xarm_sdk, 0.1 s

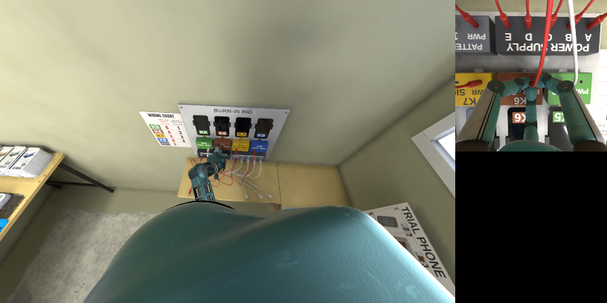R 511 -214 210, 78 -49 -40, 63 63 46, 4, tips 0 -11 151, 11 6 151, -7 4 148. Base. Head -30 57. Camera 85 -30 910, 47 -27 -84, -49 -87 0
arm.set_servo_cartesian([510.8, -213.5, 210.1, 131.2, 52.5, 92.7])
arm.set_gripper_position(25)
arm.move_thumb(0.0, -11.2, 150.8)
arm.move_index(10.8, 6.2, 150.8)
arm.move_middle(-6.8, 3.9, 147.9)
base.move(0.0, 0.0, 0.0)
head.move(-29.6, 57.3)

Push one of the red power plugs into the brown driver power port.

arm.set_servo_cartesian([511.3, -212.7, 209.5, 131.0, 52.5, 92.7])
arm.set_gripper_position(56)
arm.move_thumb(0.0, 9.2, 139.4)
arm.move_index(-15.3, -8.8, 131.7)
arm.move_middle(11.4, -6.6, 134.4)
base.move(0.2, 0.0, 0.0)
